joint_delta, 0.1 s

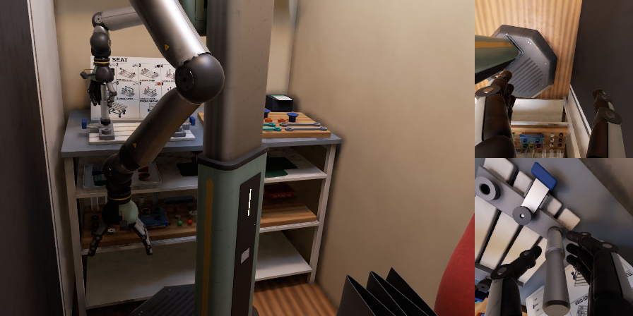R joints 66 19 -78 51 -78 -20 117, 621 -182 917, 0 -1 -100, 100 2 0, 40, tips 0 -29 145, 23 28 146, 0 28 147, -23 28 146. L joints -49 2 0 97 0 -48 -131, 74 251 671, 0 2 -100, 66 75 1, 126, tips 0 76 145, 23 -74 147, 0 -74 147, -23 -74 147. Torso joints 904. Base. Camera -645 889 1301, 47 -81 -35, -85 -52 6

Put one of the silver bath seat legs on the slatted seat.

R522508443517521544237499t500500500i500500500m500500500r500500500 B500500500
